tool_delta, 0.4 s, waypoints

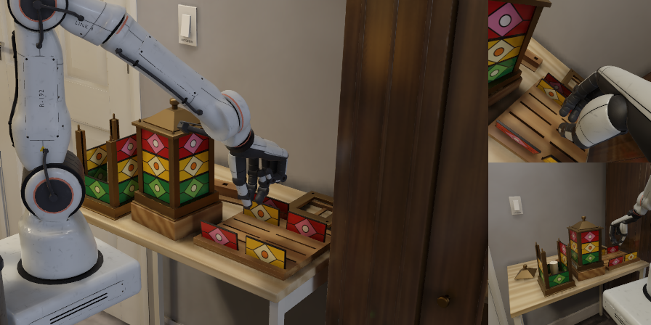R 26 714 1542, 3 100 7, 52 -8 85, 10, tips 21 51 176, 33 82 178, 9 81 178, -14 57 94, -30 56 84. Base. Camera 850, 1 38 93, 100 -1 0

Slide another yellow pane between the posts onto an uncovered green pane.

R452443541501498514499t500501500i500499500r500500500l500500499 B500500500
